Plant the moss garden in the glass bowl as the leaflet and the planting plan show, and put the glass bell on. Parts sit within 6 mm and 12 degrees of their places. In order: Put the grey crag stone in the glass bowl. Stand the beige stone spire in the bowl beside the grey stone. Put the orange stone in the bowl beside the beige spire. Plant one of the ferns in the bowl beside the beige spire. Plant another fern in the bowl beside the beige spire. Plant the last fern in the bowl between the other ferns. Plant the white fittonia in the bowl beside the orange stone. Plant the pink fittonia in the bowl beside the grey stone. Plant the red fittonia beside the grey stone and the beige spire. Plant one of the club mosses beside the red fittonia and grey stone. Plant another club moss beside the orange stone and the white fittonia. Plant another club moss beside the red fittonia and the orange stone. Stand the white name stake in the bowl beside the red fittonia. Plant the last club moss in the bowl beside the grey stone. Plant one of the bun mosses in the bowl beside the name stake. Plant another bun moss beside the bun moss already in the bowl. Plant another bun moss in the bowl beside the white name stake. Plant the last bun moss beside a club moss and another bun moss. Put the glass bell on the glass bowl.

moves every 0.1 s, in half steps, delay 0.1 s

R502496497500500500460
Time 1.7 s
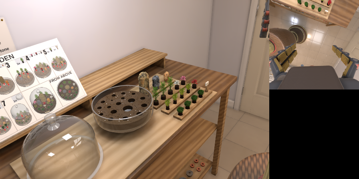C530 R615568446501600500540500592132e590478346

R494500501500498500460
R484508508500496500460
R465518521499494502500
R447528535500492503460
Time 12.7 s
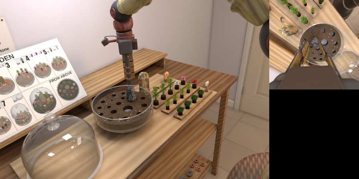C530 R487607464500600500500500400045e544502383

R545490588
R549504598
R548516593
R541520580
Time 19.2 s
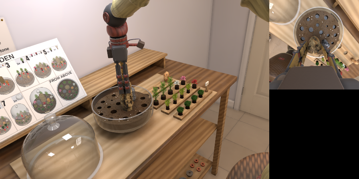C530 R481610444500600500501500600054e544497372

R502508497500500500510
R502502497499500502505
R501498496
R502494497500500500500
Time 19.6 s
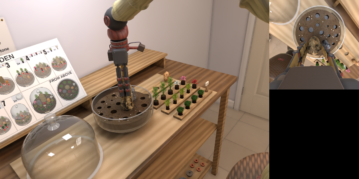C530 R481612444499600500501500600056e544497372

R502496497
hold
hold
hold
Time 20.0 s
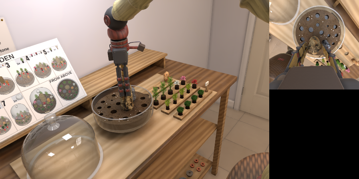C530 R481612444500600500500500600059e544497372

hold
R501482496
R501464496
R501438498
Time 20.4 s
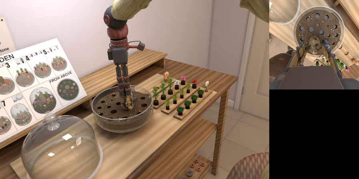C530 R481609444500600500500500600059e545496371

R504426498
R505432504500498500500
R510454513500496500484
R525480536500492500500
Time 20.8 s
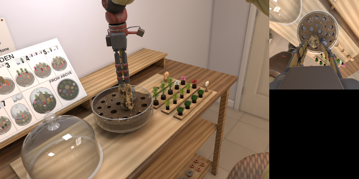C530 R482596446500600500499500600059e547494370

R540498564500488500500
R556516586500486500500
R563528596500486500500
R566532599503486500500
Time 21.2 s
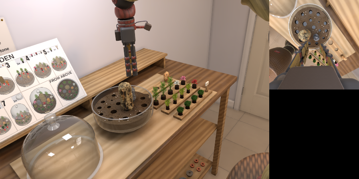C530 R492599462499600499490501599043e549498379

R566534596503486500500
R563536594503486500500
R563540594503486500500
R561542595503486500500
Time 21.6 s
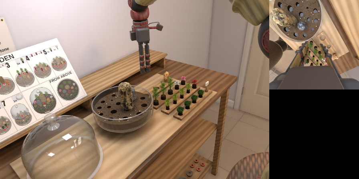C530 R506608483500600499479501598043e551507393

R563544594503488500500
R563544594503488500500
R561546592503486500500
R561546592504486501500
